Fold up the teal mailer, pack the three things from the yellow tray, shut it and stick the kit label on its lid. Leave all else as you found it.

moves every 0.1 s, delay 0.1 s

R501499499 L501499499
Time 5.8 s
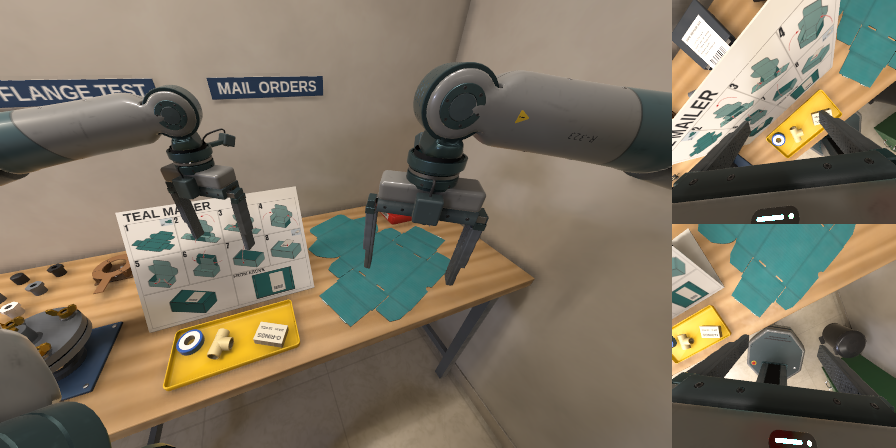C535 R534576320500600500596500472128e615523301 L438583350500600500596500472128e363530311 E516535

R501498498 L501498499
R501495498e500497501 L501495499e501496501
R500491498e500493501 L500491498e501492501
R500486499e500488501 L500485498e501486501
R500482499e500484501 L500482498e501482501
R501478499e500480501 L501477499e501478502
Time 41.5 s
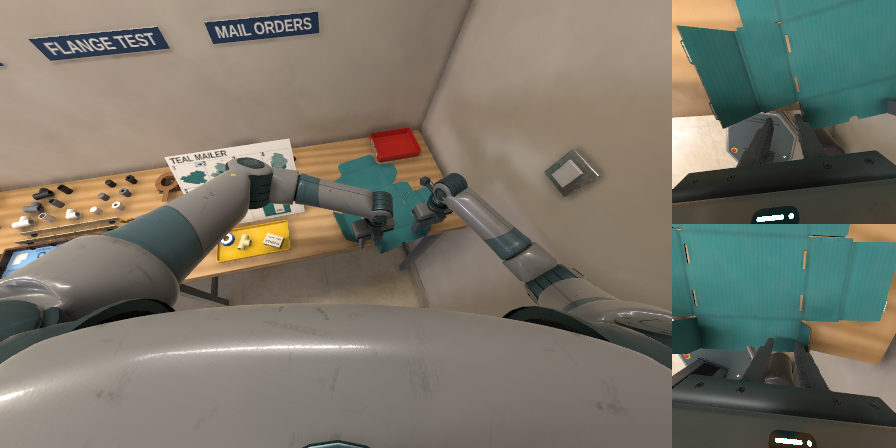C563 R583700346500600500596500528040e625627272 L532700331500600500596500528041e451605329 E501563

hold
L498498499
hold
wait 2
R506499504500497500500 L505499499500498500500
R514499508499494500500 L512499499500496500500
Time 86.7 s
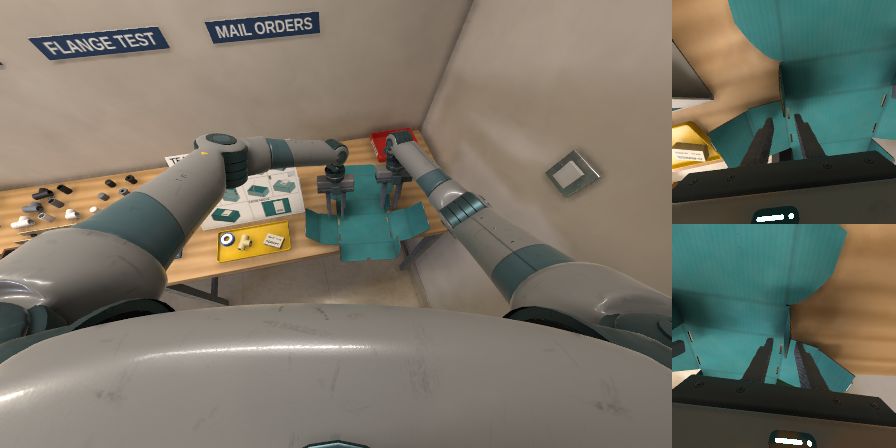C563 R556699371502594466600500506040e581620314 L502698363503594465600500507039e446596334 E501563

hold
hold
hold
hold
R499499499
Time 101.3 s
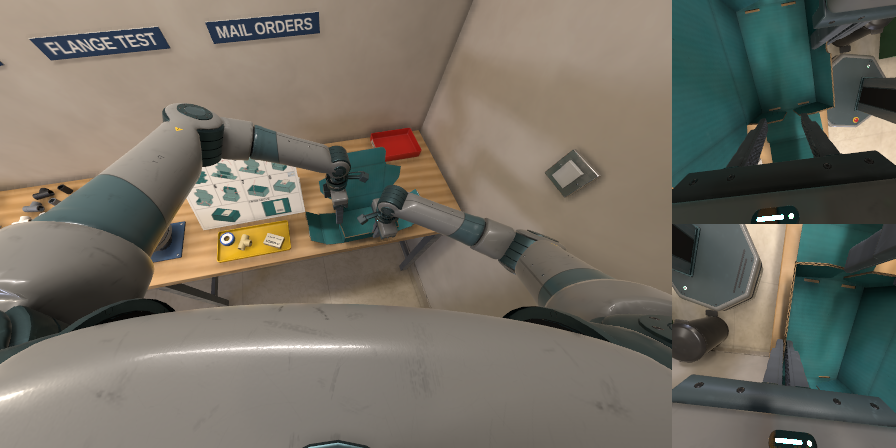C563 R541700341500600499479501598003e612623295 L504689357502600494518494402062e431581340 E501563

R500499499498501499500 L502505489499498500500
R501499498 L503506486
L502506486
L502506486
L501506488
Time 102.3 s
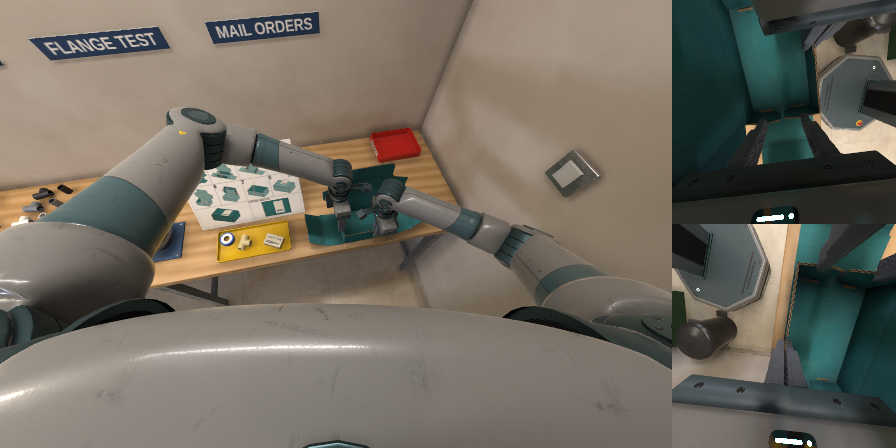C563 R541700341500600500479500598003e612623295 L505691350501600501520501402062e431583340 E501563

L499505496499500500500
L499505496498500500492
hold
hold
hold
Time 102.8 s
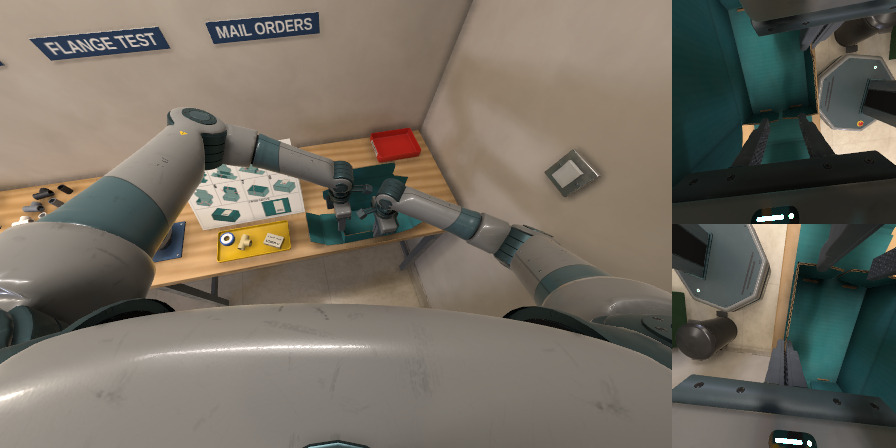C563 R541700341500600499480501598003e612623296 L506692350501600500519500402054e431583340 E501563

hold
hold
R499499500501500500518
hold
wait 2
R500487498
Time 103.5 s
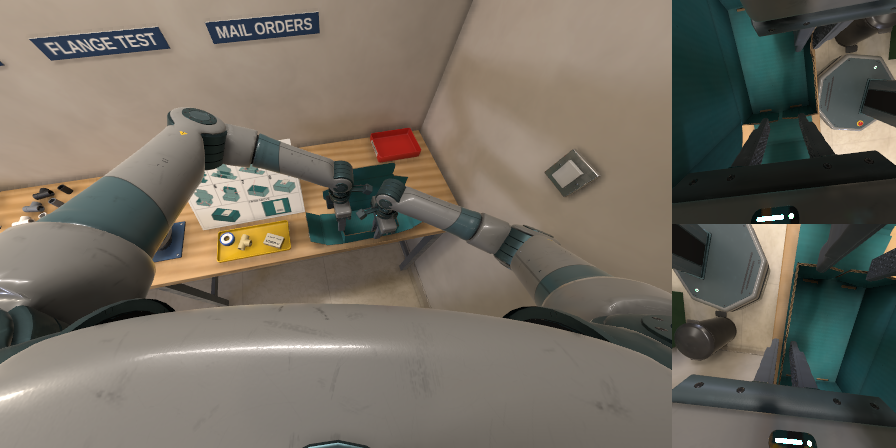C563 R541700341500600500480500598021e612623296 L506692350501600500519500402054e431583340 E501563

R500463497
R507450498498507501500
R519454498494519504500
R531472499490530506500
R541488500487537508500
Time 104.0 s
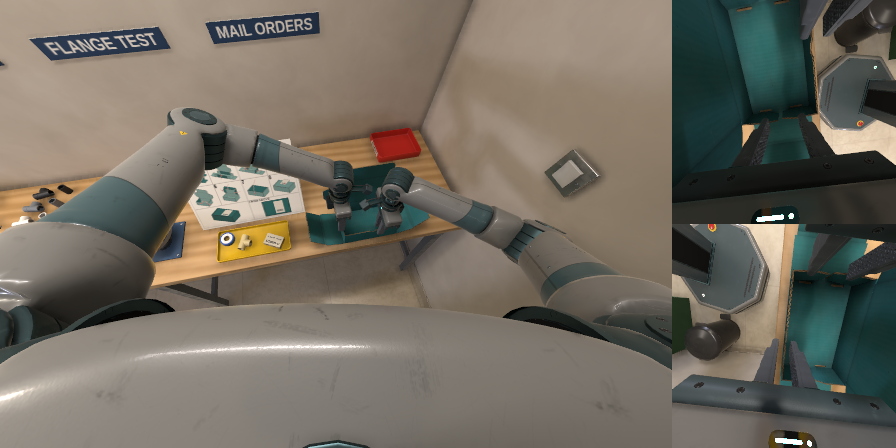C563 R546684341495600495498505600021e619618295 L506692350501600500519500402054e431583340 E501563

R545500501487539508500
R547504502487540508500
R546507501487539508500
R545509501487539508500
R543514501488540508500
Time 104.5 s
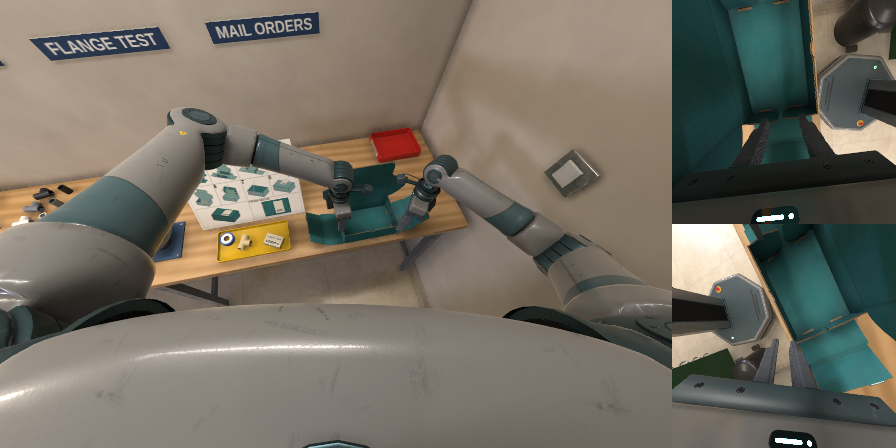C563 R565686341478596484548525584021e632616283 L505692350501600500519500402054e431583340 E501563

R541519501488540508500
R540523501488540508497
R539525501488539508497
R539526505490534506500
R540528512493525505500
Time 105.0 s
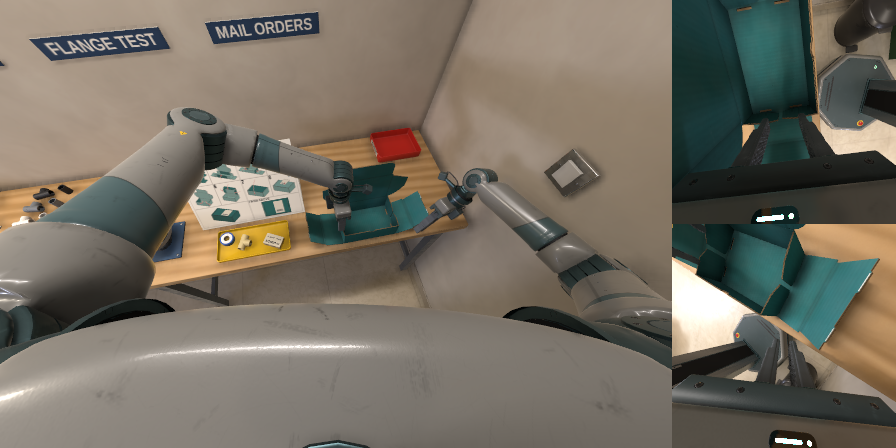C563 R583695342456589486582546535018e637617271 L505692350501600500519500402054e431583340 E501563

R530524528496515503500
R511516546498507501500
R493506560
R482500567
R483498556
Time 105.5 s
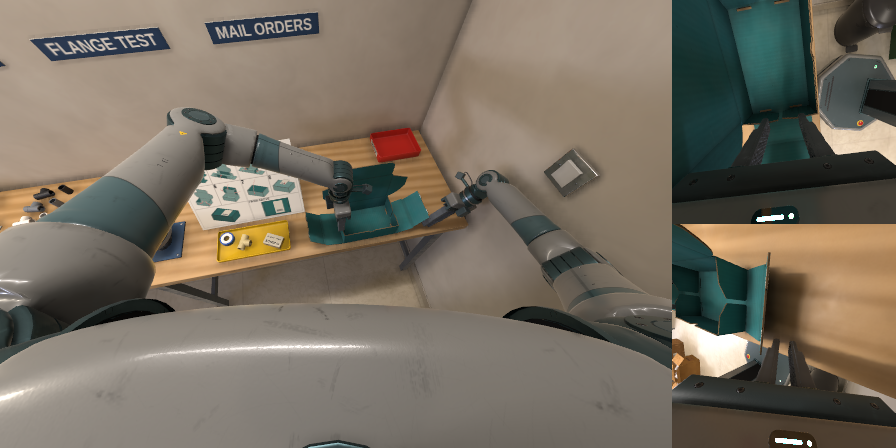C563 R590703362450586490584551516018e625619288 L505692350501600500519500402054e431583340 E501563

R489497533
hold
hold
hold
hold
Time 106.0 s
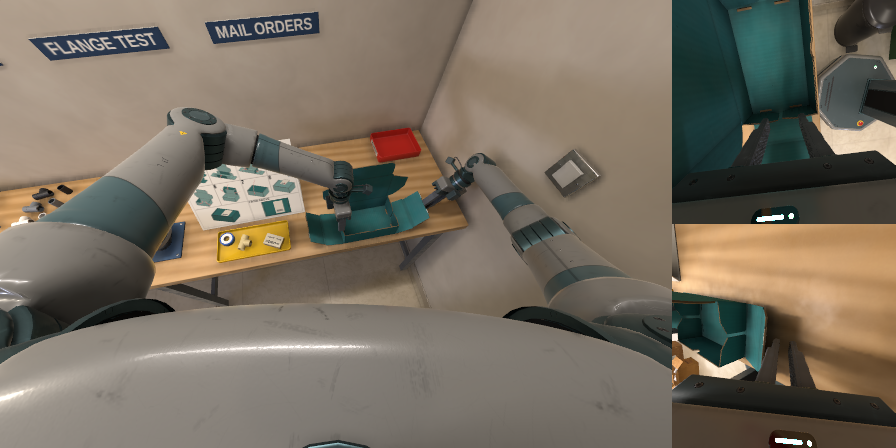C563 R588703370451586490585550517018e619617296 L505692350501600500519500402054e431583340 E501563

R498499500
hold
hold
R489489497
R479479494
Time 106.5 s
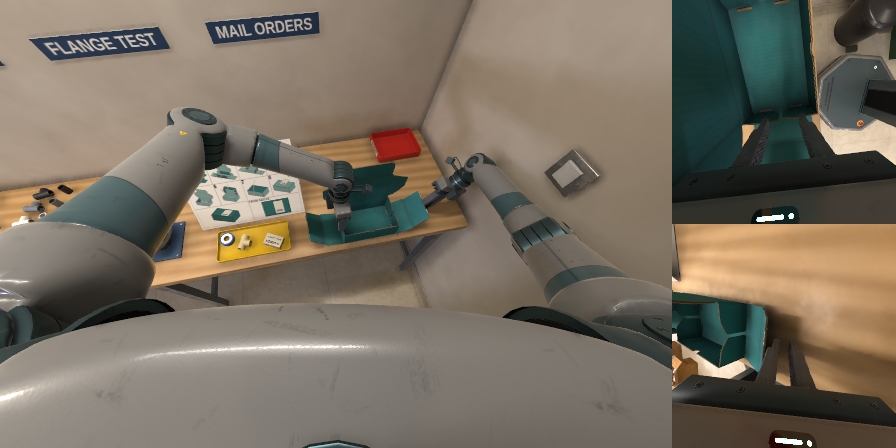C563 R587702370451586490585550517018e619617296 L505692350501600500519500402054e431583340 E501563

R474473493
R476475493
R477477494
R476480494
R473484494
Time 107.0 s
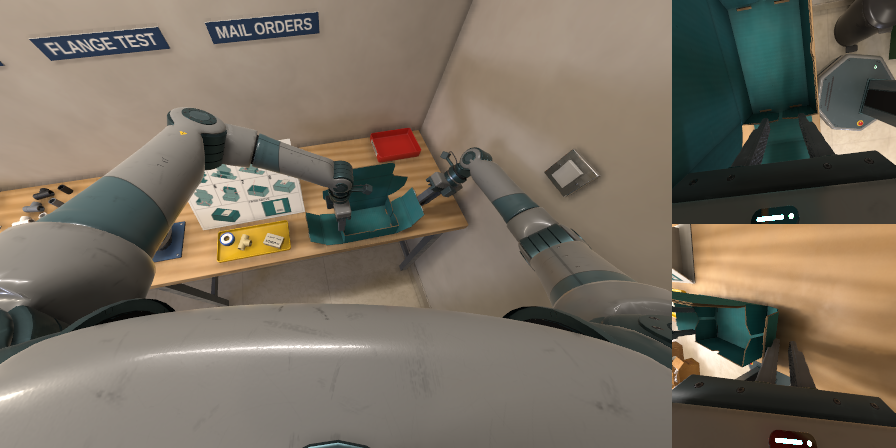C563 R576692368451587490585550517017e623618292 L505692350501600500519500402054e431583340 E501563

R471488494500500500503
R469493493e495503501
R468498493500499500504
R468504493
R469508493500500500503
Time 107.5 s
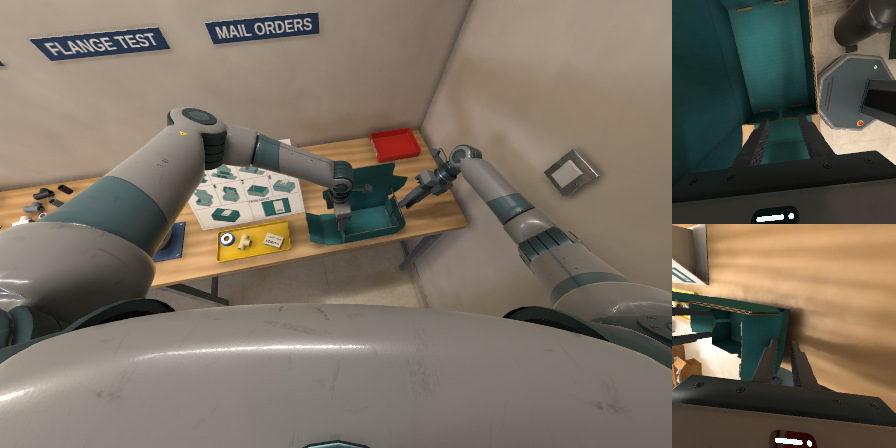C563 R565689366451587490585550517024e621619291 L505692350501600500519500402054e431583340 E501563

R470511494501500498500
R473512494502500493509
R471509494503500486500
R474504494504500478515
R485505497505500476500
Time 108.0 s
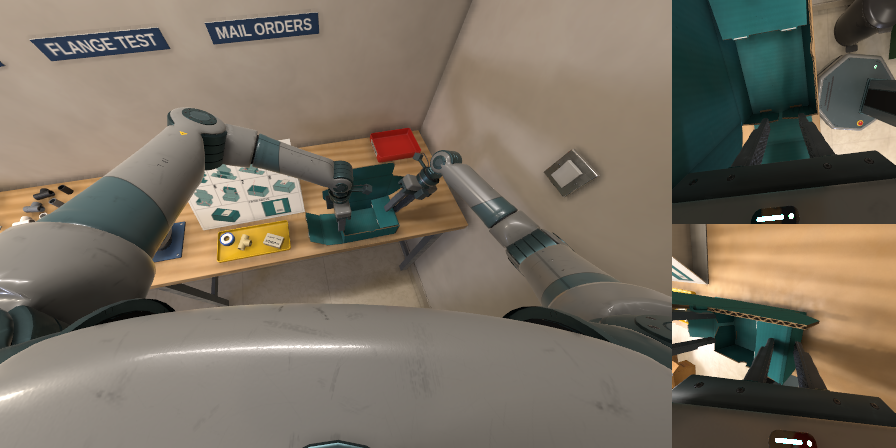C563 R552692363465593493591536519053e616622293 L505692350501600500519500402054e431583340 E501563

R496511499505500478508
R501517499504500481500
R505518500504500481500
R506520501503500483500
R507523501503500486489
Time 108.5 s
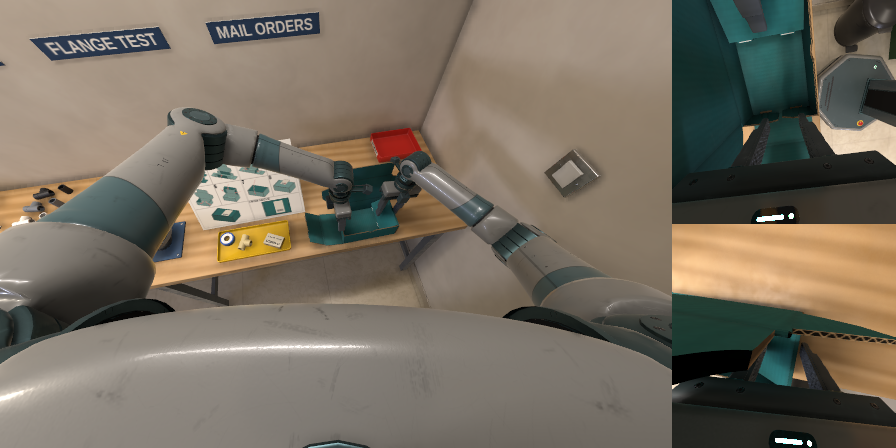C563 R552698363493600499598507520061e609624297 L505692350501600500519500402054e431583340 E501563

R510525502502500490500
R511523501501500493476
R514509502501500495500
R514495502501500495487
R511493502501500495500
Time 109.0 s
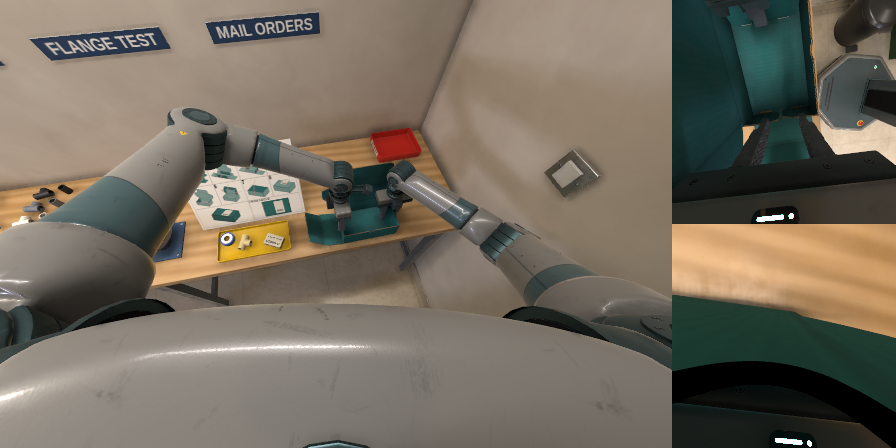C563 R557705364505600501598494520026e607625298 L506692350501600500519500402054e432583340 E501563

R505497501501500496490
R501500500501500497490
R499500499500500498491
R499500499500500498491
R498500499500500498494
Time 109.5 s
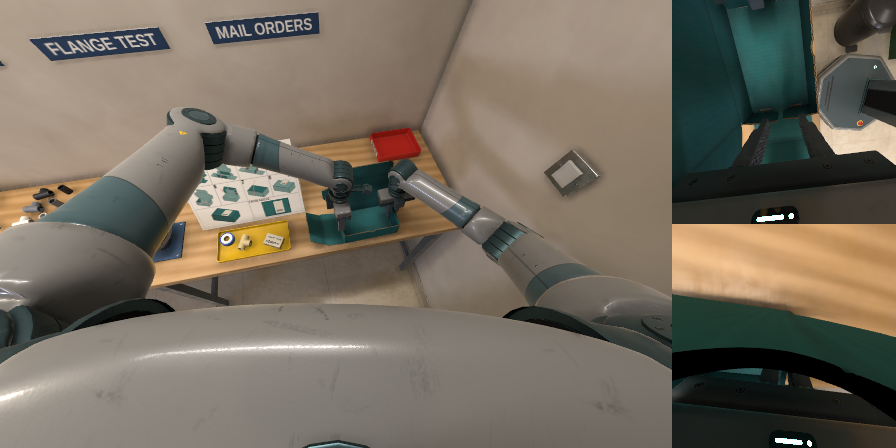C563 R558704364507600502598492520011e607624298 L505692350501600500519500402054e431583340 E501563

R498500499500500498494
R499502499501500497495
R499502499501501497495
hold
hold
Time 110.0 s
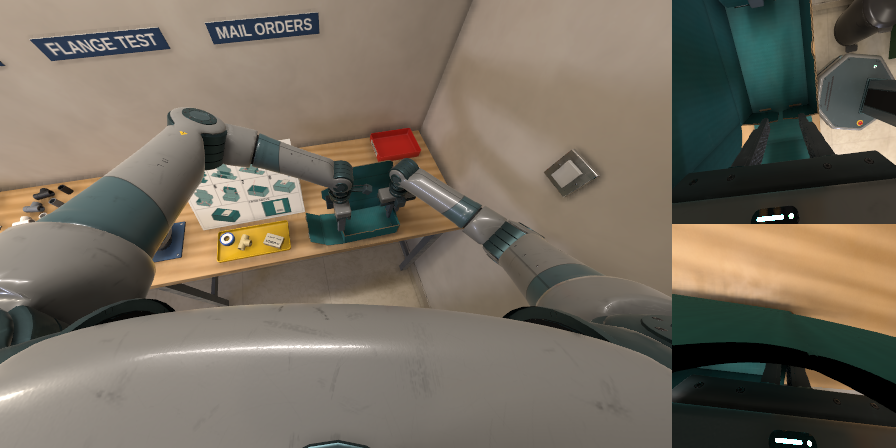C563 R558704365505600501598495520009e607624298 L505692350500600500519500402054e431583340 E501563

R501504499502500490500
R502506499503500484500
R503506500504500481500
R503506499504500480495
R502505499504500480493
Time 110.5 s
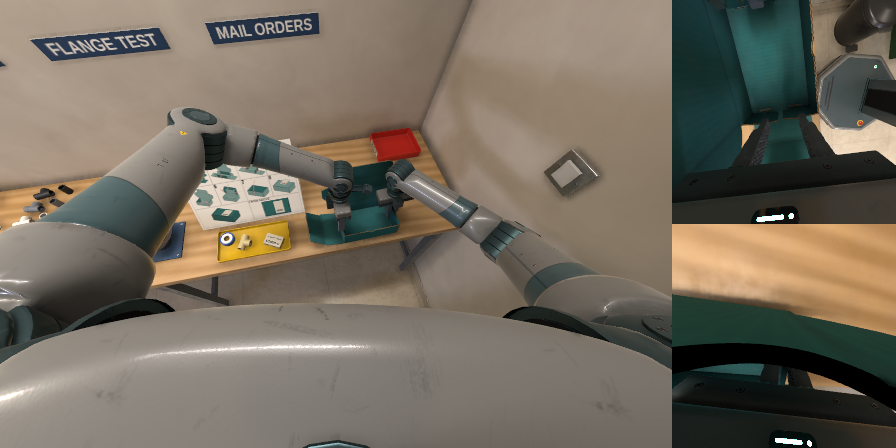C563 R559705365516599503597484520016e604625300 L505692350500600500519500402054e431583340 E501563

R503505499504501480492
R503506499504501480491
R502506499504500481490
R501505499503500485490
R500504498502500490497
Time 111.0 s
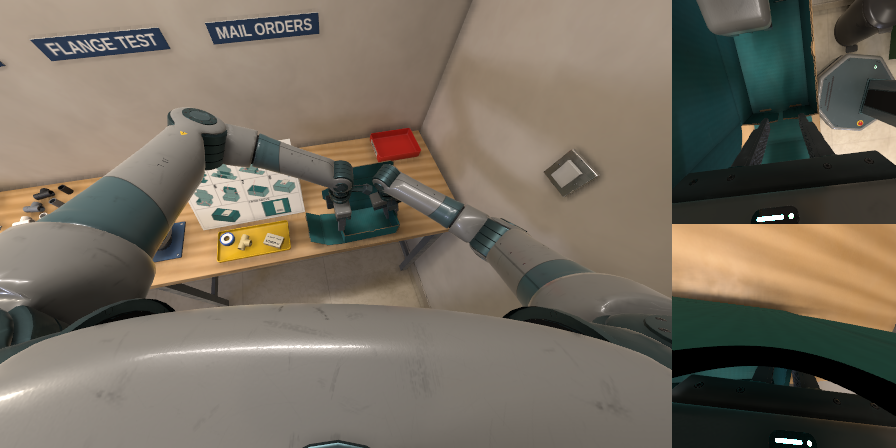C563 R560705365530595507593470519026e599626302 L505692350501600500520500402054e431583340 E501563

hold
R499503498501501493510
hold
R497499498500500496495
R495485498499500505500e509493503
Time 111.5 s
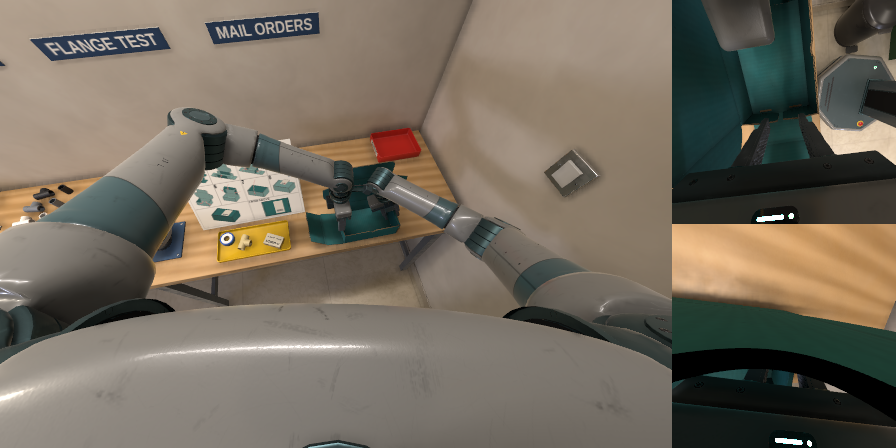C563 R560706365535593507591464519036e597626303 L506692350501600500520500402053e431583340 E501563

R492470497497500513493
R492462498497500518500
R494463498496500518500
R497469499496500518500
R499474500496500517500
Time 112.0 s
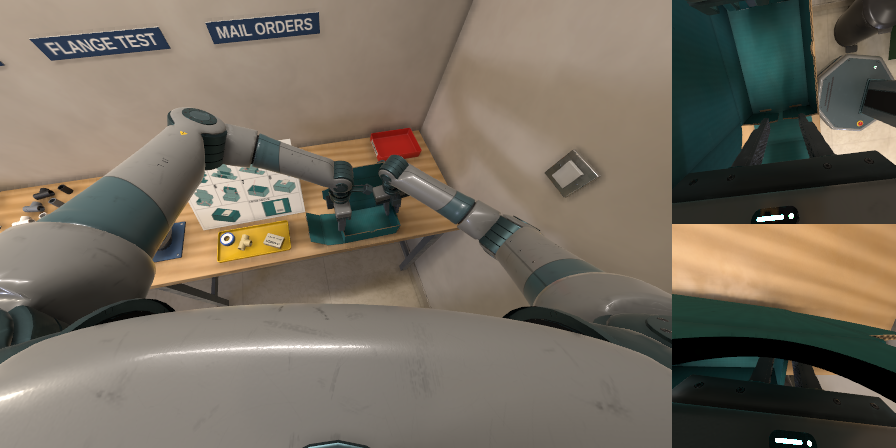C563 R558692364512599503597488520028e608621301 L506692350501600500519500402053e431583340 E501563

R507481501497500514500
R514489502498500509500
R511503502
R503515500500500500500
R497520499
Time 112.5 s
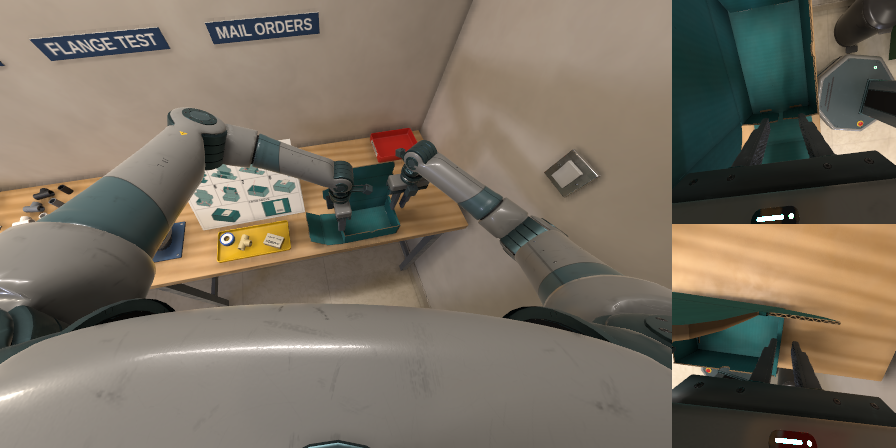C563 R561689365499600500598501520028e614620298 L505692350501600500519500402053e431583340 E501563

R496517499
R498514499
R499512499
R499511499
hold
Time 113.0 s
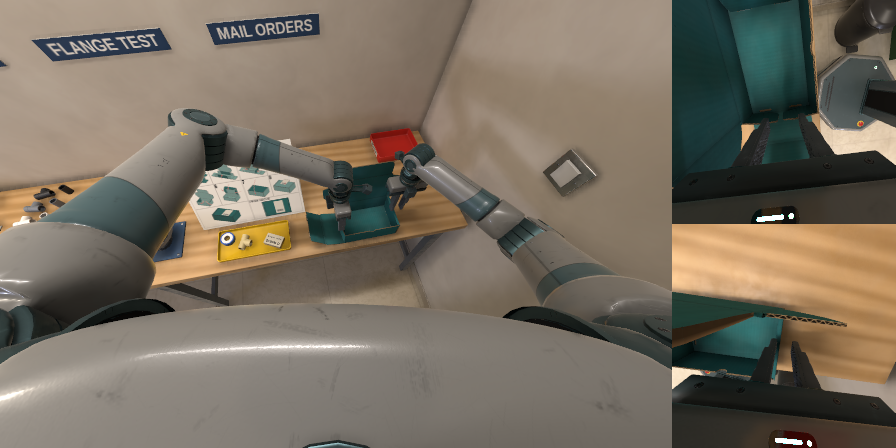C563 R561691366499600500598501520027e614620299 L505692351501600500520500402053e431583341 E501563

hold
R499507501 L495480494499498500500e492485504
R499504502500499499500 L489457489499494499500e478471506
R499504502500499502500 L478446487497482495500e454468502
R499504501499500505500 L465455486494470491500e433480491
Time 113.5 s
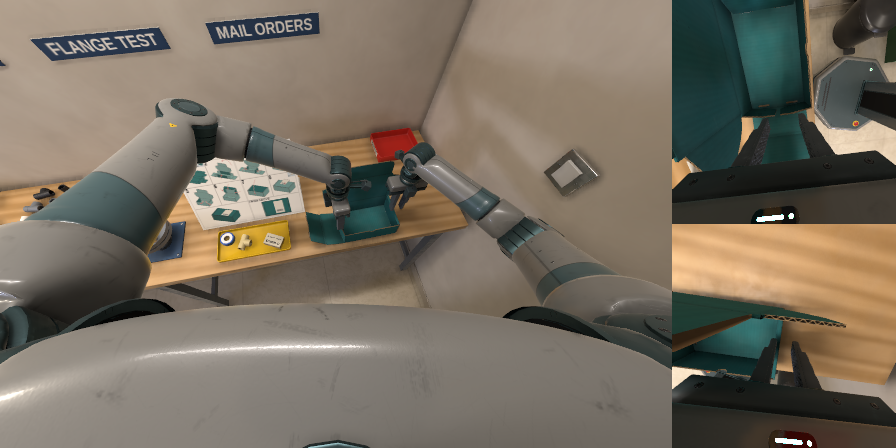C563 R561690366498600499598502521028e613620299 L502681347503600499527498404054e424576341 E501563

R500504499499500508500 L453471486491462488500e419494479
R500504499499500508500 L447482487491459487500e412501468
L444493490491459487500e413506459
L443499492491459487497e417509451
R500503499500501500500 L443503493491459487500e423508446
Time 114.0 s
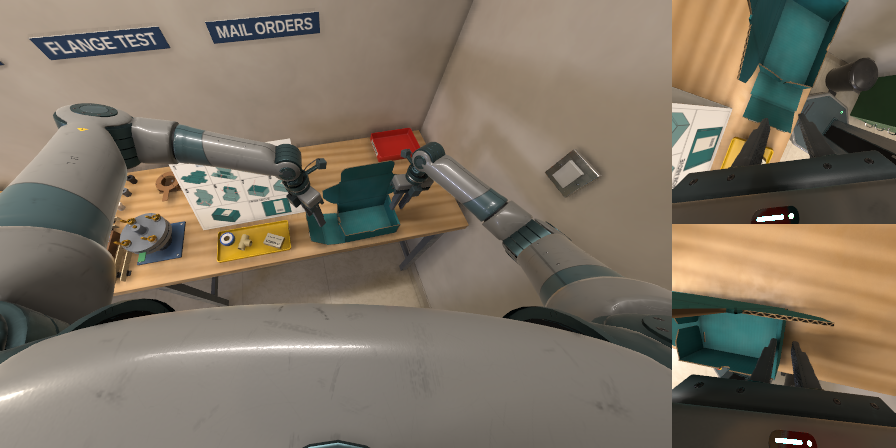C563 R561691366488599497597512521028e616620296 L478673342527596495578475443051e387576327 E501563

L443505493491459487489e429508441
L444505493491459487500e436504439
L448509495491459487489e446505440
L468520500492460487500e467513455
L493535506493464488487
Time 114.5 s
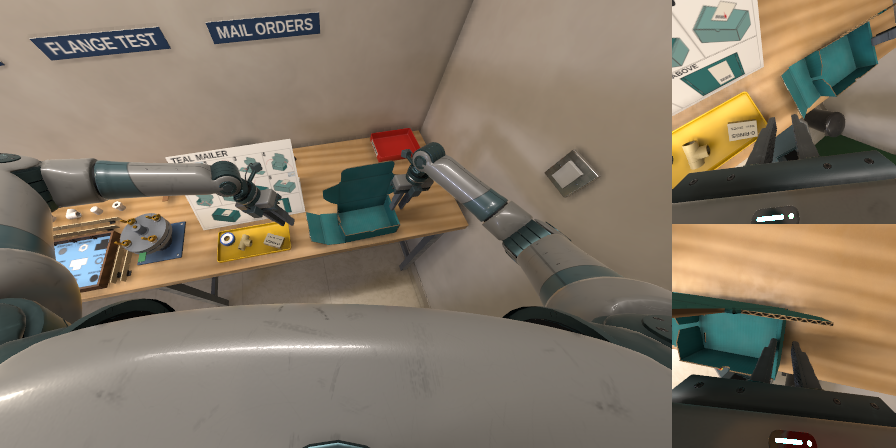C563 R562691366488599498597512521027e617620297 L457678341546589506589454503016e361579301 E501563

L520547512495476492500
L537553514497488496500
L547556514
L546555511e549543523
L533539506501500501500
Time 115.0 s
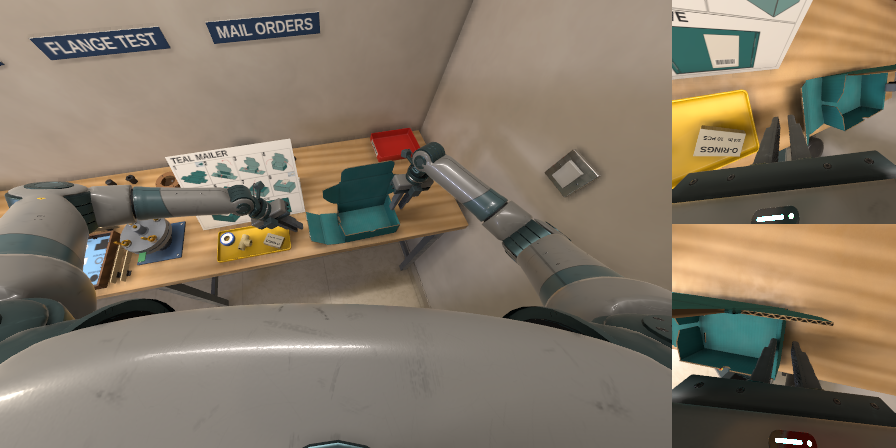C563 R561691366488599497597512521028e616620297 L471700346550586509584449519016e374597305 E501563

hold
hold
hold
hold
hold
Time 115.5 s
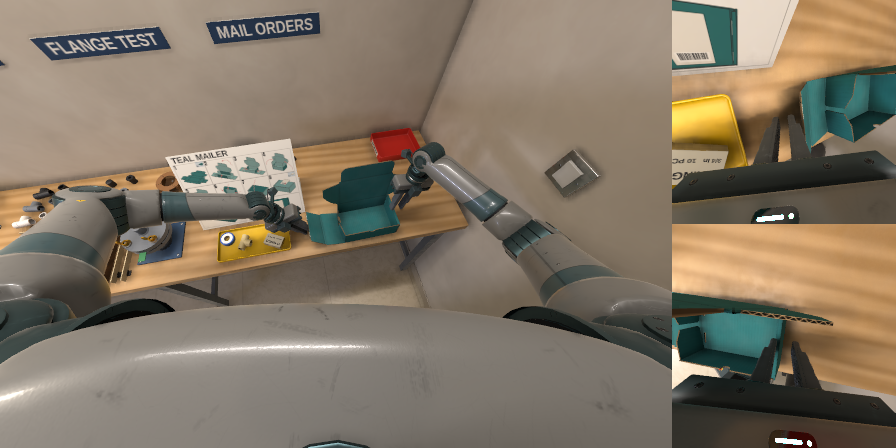C563 R561691366488599497597512521028e616620297 L475705347549586510584450519016e378601307 E501563

L501500500
L501500501
hold
L501500500
hold
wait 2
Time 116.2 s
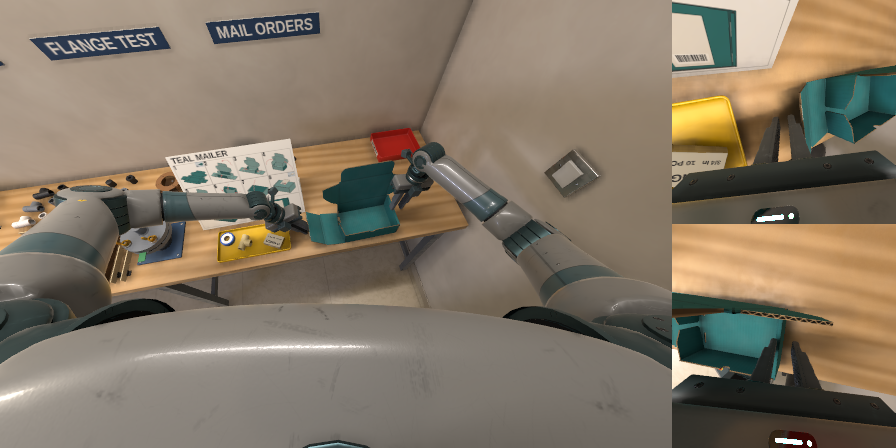C563 R561691366488599497597512521028e616620297 L475705347549586510585450518016e378601307 E501563

L510491503
L520482505500499500500
L524475506
L522475505
L519477504
L519478504
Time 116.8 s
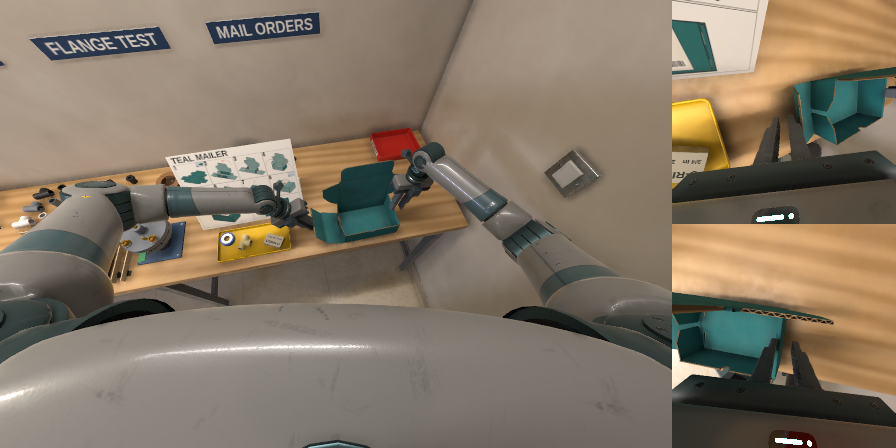C563 R561691366488599497597512521028e616620297 L483697349549587511584450519016e381600311 E501563

L521481504e512495513
L524483504500500500504
L526487505
L528491505500500500503
L528496505
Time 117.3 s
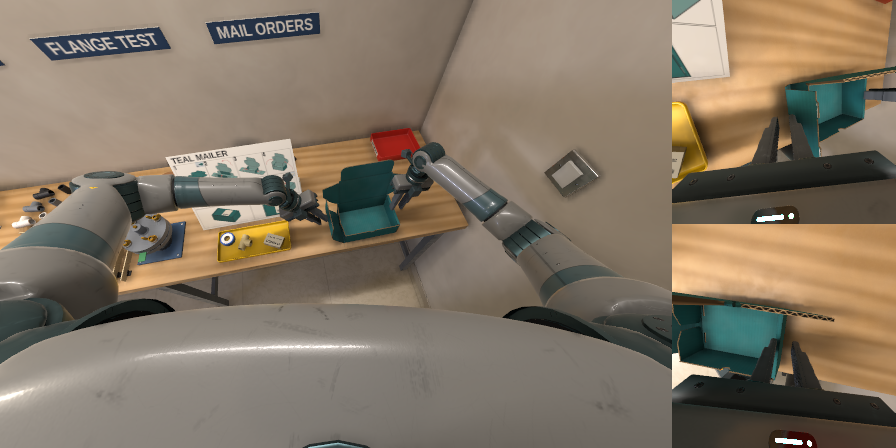C563 R561691366488599497597512521028e616620297 L493690352549587511584450519022e388599316 E501563

L529500505500500500503
L528505505
L528508505500501500503e527508511
L525511505500501503500e532506514
L523512504498500508509
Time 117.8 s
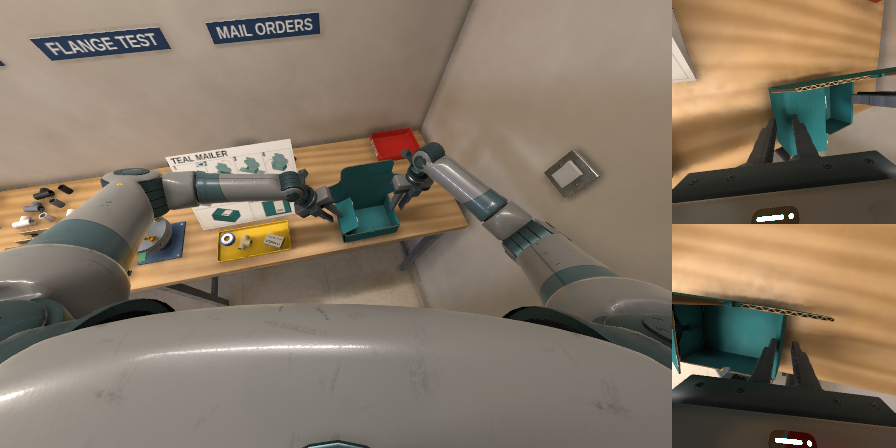C563 R561691366488599497597512521028e616620297 L505690354549586511584450519028e398602321 E501563

L524507504497500515500
L522502504495500521515
L512505502495500523500
L502511499495500522507
L497516498496500520500
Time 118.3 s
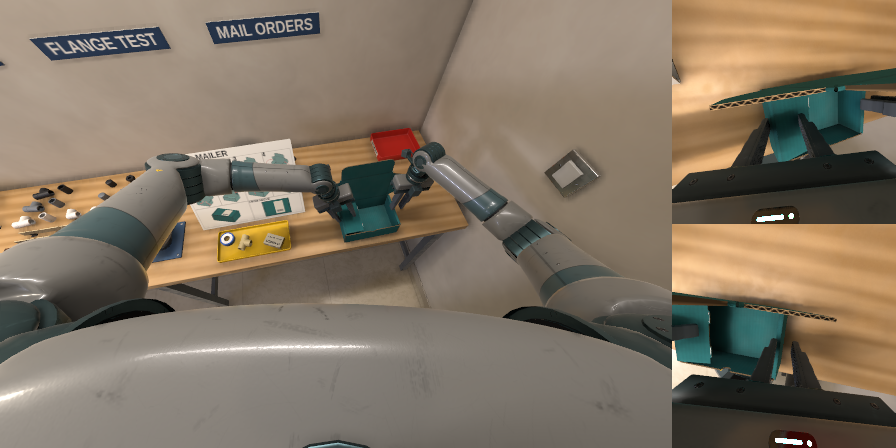C563 R561691366488599498597512521028e616620296 L513694356523597505595477521060e420600331 E501563

L494518497496500520500
L493520497496500518500e544500506
L492522497497501514489e537503502
L489525497498501510500
L487523497499500507478
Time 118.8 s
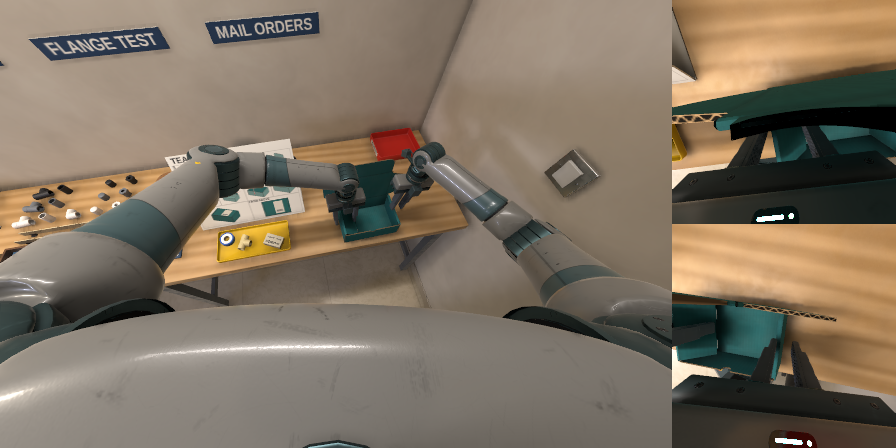C563 R561691366488599498597512521028e616620296 L510702355500600499598501521049e437600333 E501563

L485510496499500505500
L485495496499500504488
L490490498499500504500
R501503498500500499497 L495495499500500503490
R501503498500500499497 L498500499500500502485
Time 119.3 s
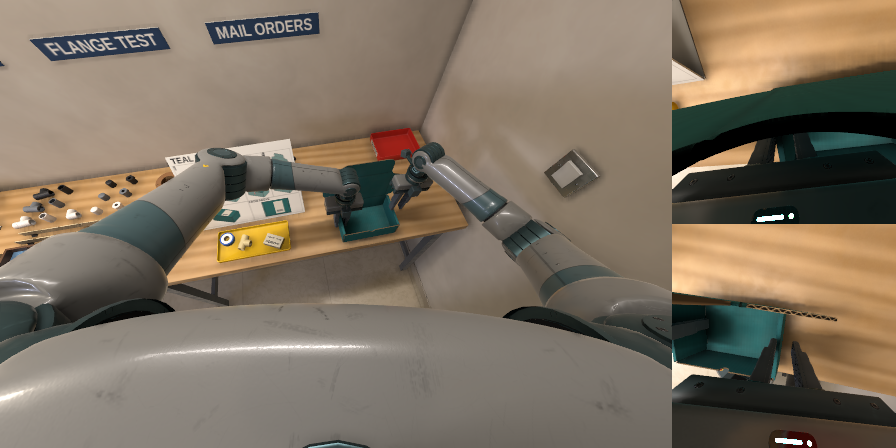C563 R561691366487599498597513521027e616620296 L506704354493600498597508521017e438601333 E501563

L500501499500500501491
R501504498 L501500499500500501494
L500500499500500501495
L500501499500500502495
hold
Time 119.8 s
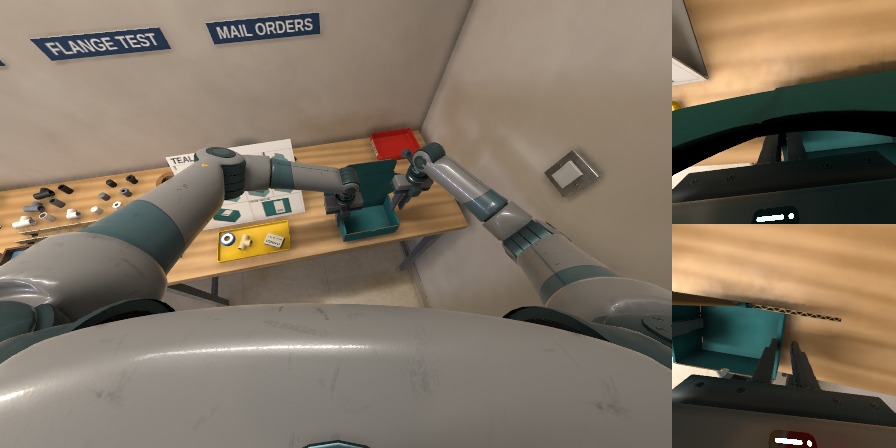C563 R561691366488599498597513521025e616620296 L506704354494600498598506521009e437601333 E501563

hold
L498503499498500508500
L497505499497500514500
L496506498496500518500
L496506497496500520500
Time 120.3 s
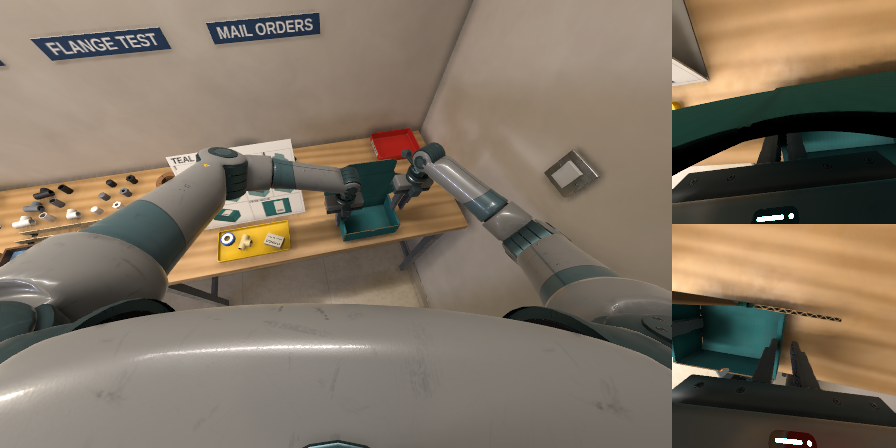C563 R561691366488599498597512521025e616620297 L506705355487599497597513521013e441601333 E501563

L496505497495500521494
L496505497495500521493
L496506497496500521492
L496506497496500520490
L497505497497500515490
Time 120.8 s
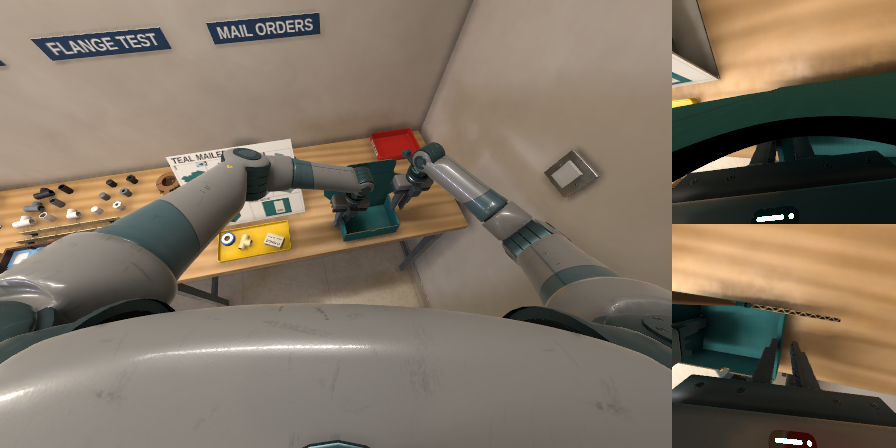C563 R561691366488599498597512521025e616620297 L505705355473596494594528520024e453601332 E501563

L498504497498499511497
hold
L498503498498500508511
hold
L500499499499500504495
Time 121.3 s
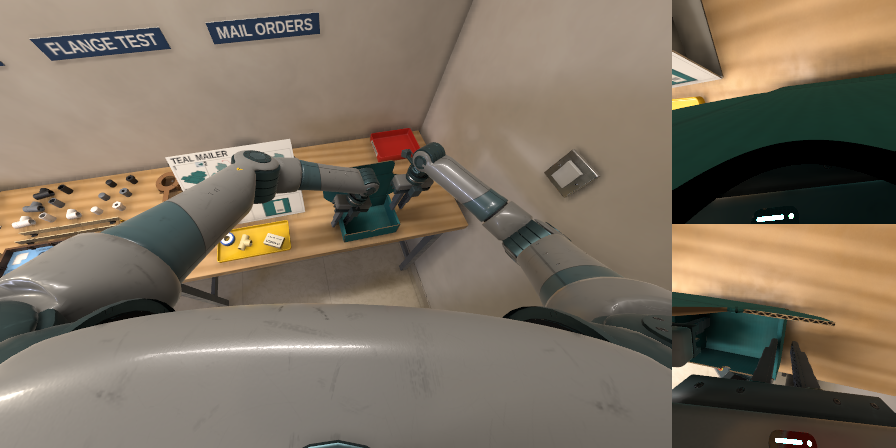C563 R561691366487599498597513521025e616620297 L504706354467594492592534520037e457602331 E501563

L503486499502500496500e488489508
L505470500503500488494e462481515
L506461501504500482500e448475518
L504462501504500481500
L502469500504500481500
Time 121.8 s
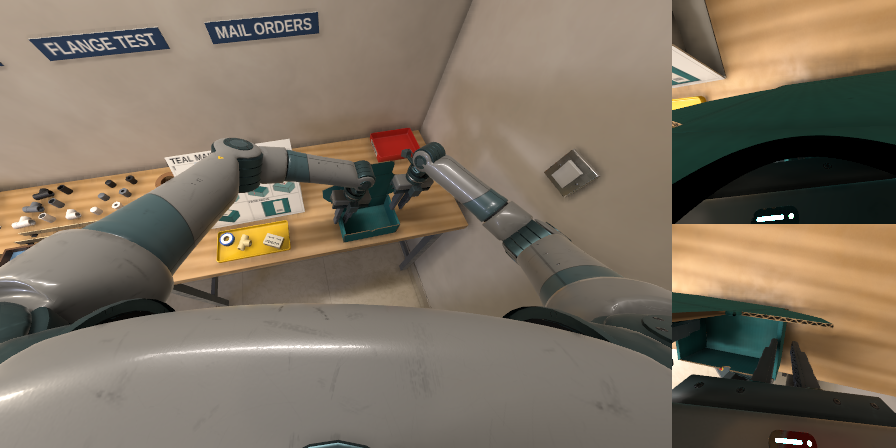C563 R561691366487599498597513521025e616620296 L506695354483598496596518521028e442594336 E501563

L499474499503500483500
L491481498502499486500
L485489497502499490500
L488503497501500496500
L496515498500500500500
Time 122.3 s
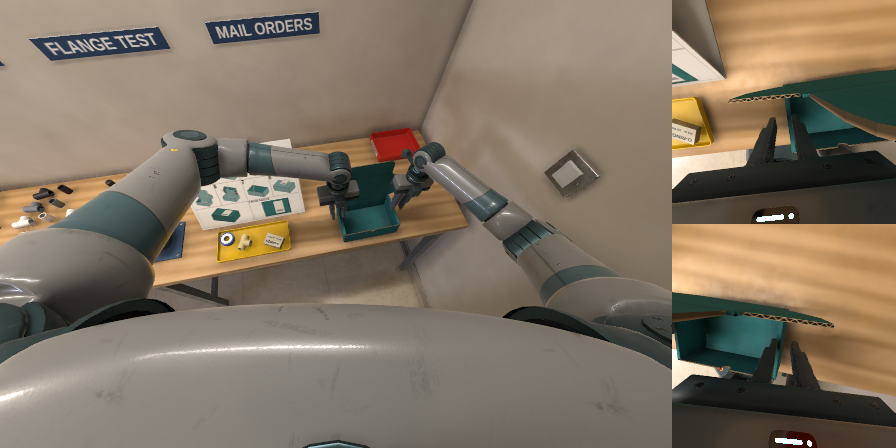C563 R561691366487599498597513521025e616620296 L503688354502600501598498522028e423592335 E501563

L502519499
L503517499
L501514499
L500512499499500501500
hold
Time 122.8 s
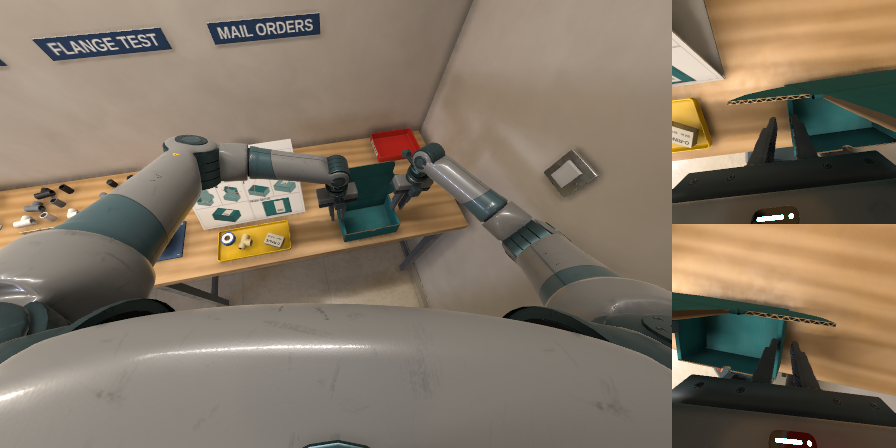C563 R561691367488599498597512521025e616620297 L504691355502600500598498522027e425594336 E501563

hold
hold
R500499501 L501503500
R502493504500500499509 L500494501500501500500e501494503
R509477509 L491478500e488484505
R519462513501500499510 L478463497501501500503
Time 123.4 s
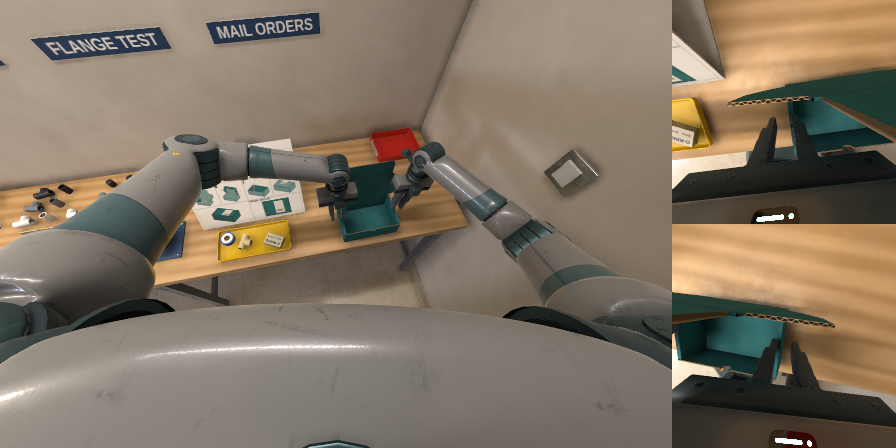C563 R562689367488599498597512521034e616619297 L503688354502600500598499521028e424592335 E501563

R532457519503500498500 L456466495501502500500
R541463523506500495500 L440481494502504500518
R548470528509500493500 L429497495504510500500e438487483
R548474530510501492500 L428504495506516500517e438487479
R535483522507501494500 L430510490507520500500e440490474
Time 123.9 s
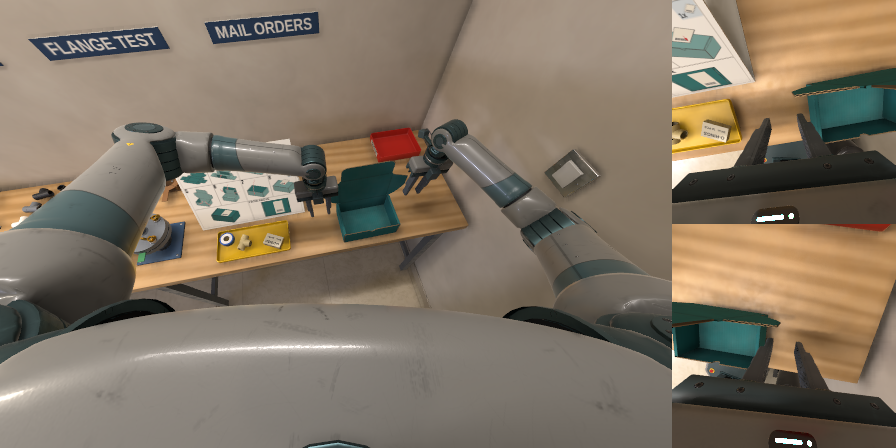C563 R578674377494600506598505521040e625609299 L481680353502600504599498513063e399584330 E501563

R517491510 L434514484508521500514e442493469
L438520475509521500500e446498465
L441524469509521500500
L444527464508519500500
L449526465506516501500
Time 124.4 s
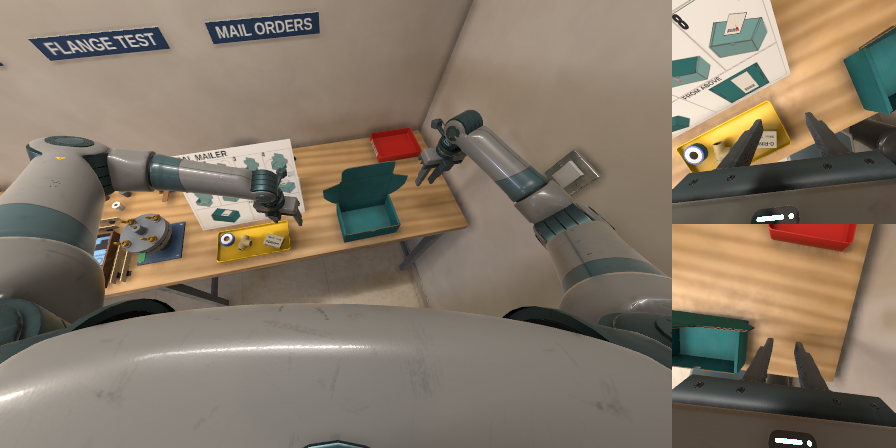C563 R584671381498599510598500521040e627607299 L451689342506598517597498478080e374583314 E501563

L465518475504510501500
L484509488
hold
hold
hold
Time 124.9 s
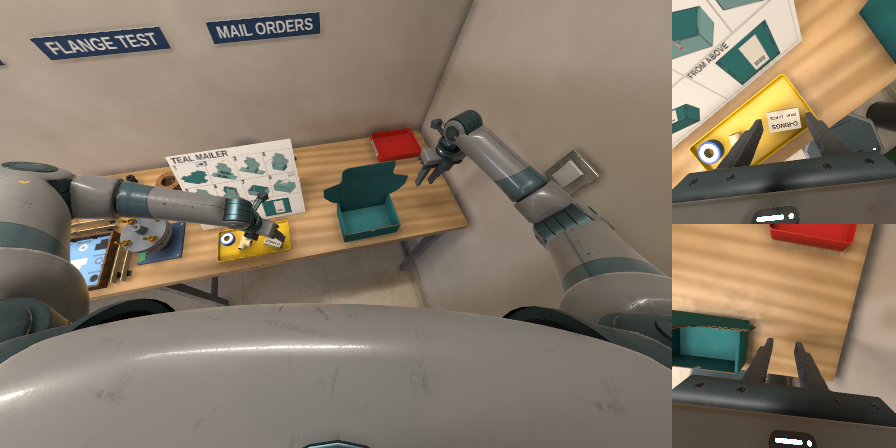C563 R584671381498599510598500521040e626607299 L442694336507598519595500469080e367584306 E501563

L500499499
hold
hold
hold
hold
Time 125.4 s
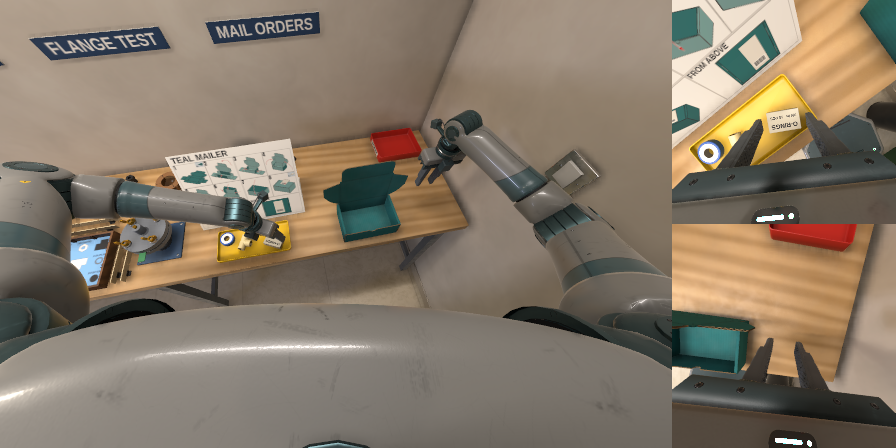C563 R584671381498599510598500521040e626607299 L442694336506598519595500469080e367584306 E501563

R501500499
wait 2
L498517497501499500503
L497533496501498500500e508518499
L497537496
L499526498
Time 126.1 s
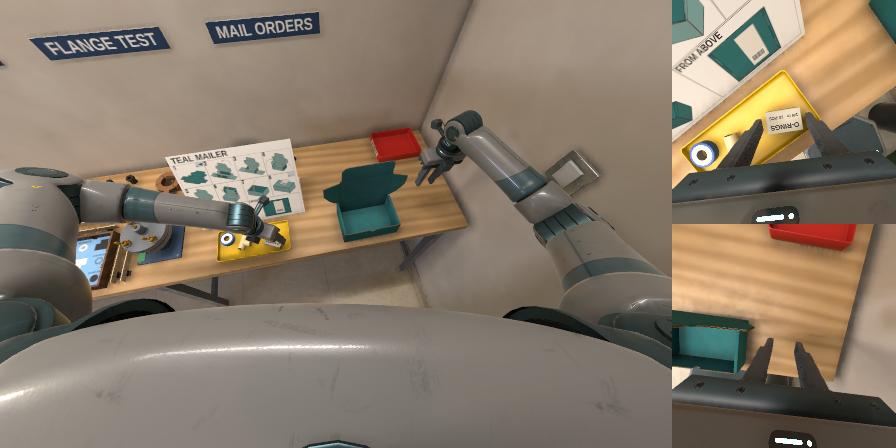C563 R585671381498599510598500521040e627608299 L441703336506598520596500471080e369589306 E501563

L499513499
L500505499
hold
hold
L500499499500500500497
